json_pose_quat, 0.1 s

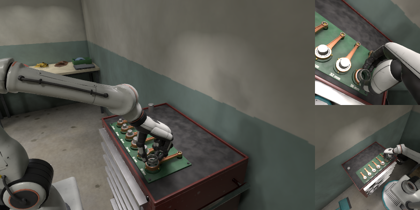R 464 -36 69, -11 0 -99, 99 0 -11, 36, tips 21 37 177, 33 95 178, 9 96 178, -15 60 80, -31 60 73. Base. Camera 192 -581 562, 44 80 -41, 87 -49 -1
{"arm": {"position": [0.464, -0.036, 0.069], "rotation": [0.037, -0.706, -0.706, 0.039], "gripper": 0.036, "thumb": [0.021, 0.037, 0.177], "index": [0.033, 0.095, 0.178], "middle": [0.009, 0.096, 0.178], "ring": [-0.015, 0.060, 0.080], "little": [-0.031, 0.060, 0.073]}, "base": [0.000, 0.000, 0.000]}

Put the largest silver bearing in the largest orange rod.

{"arm": {"position": [0.465, -0.035, 0.065], "rotation": [0.040, -0.706, -0.706, 0.040], "gripper": 0.022, "thumb": [0.023, 0.048, 0.175], "index": [0.033, 0.089, 0.177], "middle": [0.009, 0.090, 0.176], "ring": [-0.015, 0.060, 0.079]}}
